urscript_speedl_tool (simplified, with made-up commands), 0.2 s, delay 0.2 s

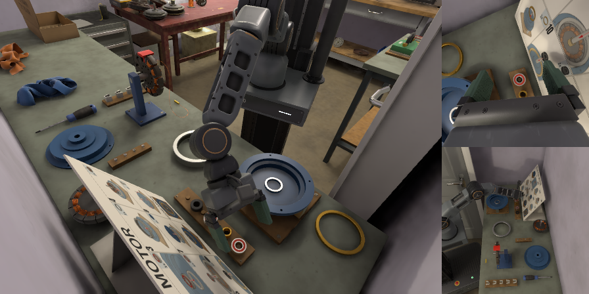R 70 448 240, 40 71 -58, -83 1 -56, 94. Base. Camera 547, 4 68 73, 100 -5 0

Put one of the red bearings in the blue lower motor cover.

speedl(in_tool([-0.025, 0.000, 0.025, 0.00, 0.00, 0.00]), a=5)
rq_move(109)
set_base([0.000, 0.000, 0.00])
